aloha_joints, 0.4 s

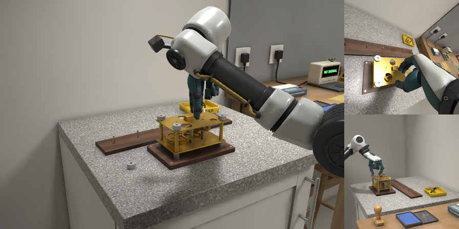R joints 23 4 96 -30 -100 54, 487 -348 993, -1 0 -100, 42 -91 0, 28, tips 14 25 124, 23 69 125, 6 68 125, -10 41 66, -21 39 60. Torso joints 440. Base. Camera 200 306 1227, 45 -83 -32, -88 -48 0
[0.403, 0.073, 1.673, -0.515, -1.746, 0.937, 0.30, 0.014, 0.025, 0.124, 0.023, 0.069, 0.125, 0.006, 0.068, 0.125, -0.010, 0.041, 0.066, -0.021, 0.039, 0.060, 0.440, 0.000, 0.000, 0.000]

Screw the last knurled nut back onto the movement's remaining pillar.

[0.492, -0.047, 1.587, -0.300, -1.489, 0.378, 0.30, 0.015, 0.025, 0.124, 0.023, 0.069, 0.125, 0.006, 0.069, 0.125, -0.010, 0.041, 0.066, -0.021, 0.039, 0.060, 0.440, 0.000, 0.000, 0.000]
